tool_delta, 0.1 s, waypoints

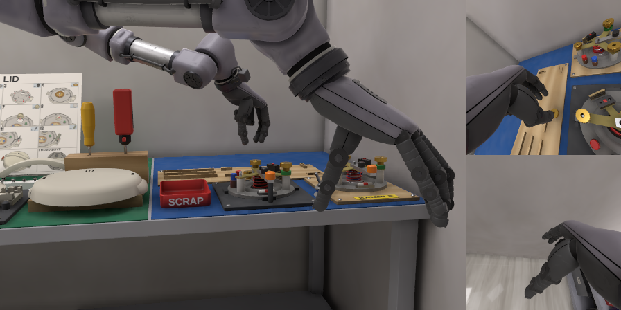R 151 140 492, 0 100 0, 95 0 -30, 96, tips 15 -12 123, 26 105 124, 5 106 125, -16 106 122, -40 102 103. L 44 153 1126, 0 100 0, -71 0 -71, 32, tips 15 -23 125, 23 -70 126, 5 -70 126, -11 -40 66, -27 -37 59. Base. Camera 253, 0 17 99, 100 1 0

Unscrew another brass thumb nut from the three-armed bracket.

R500500500500500500500 L539515500500500587499t500500500i501500500m500500500r500500500l500500500 B500500500
